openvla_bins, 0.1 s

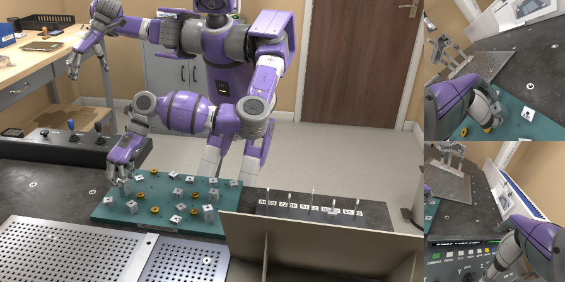R -403 -228 1294, 1 88 48, -73 34 -59, 96, tips 15 -12 123, 21 106 124, 4 106 125, -13 107 122. L -251 107 1102, 1 87 48, 60 -39 70, 33, tips 15 -23 125, 24 -71 126, 6 -70 125, -10 -40 66. Camera 695, -1 -87 -48

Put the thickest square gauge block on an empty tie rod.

128 128 128 128 128 128 255 128 128 128 128 128 128 128 128 128 128 128 128 128 128 128 128 128 128 87 128 128 128 128 128 128 128 128 128 128 128 128
